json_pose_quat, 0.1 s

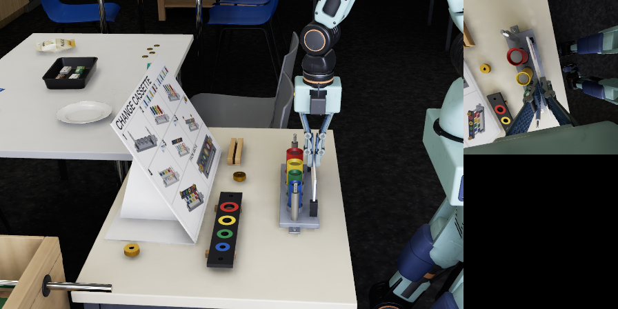R 333 -91 901, 0 -4 -100, -100 0 0, 2. Base. Camera 408 1173 1548, 8 -89 -45, -100 -8 -2
{"arm": {"position": [0.333, -0.091, 0.901], "rotation": [0.014, 0.706, -0.708, 0.016], "gripper": 0.002}, "base": [0.000, 0.000, 0.000]}

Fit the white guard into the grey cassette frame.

{"arm": {"position": [0.335, -0.092, 0.898], "gripper": 0.000}}
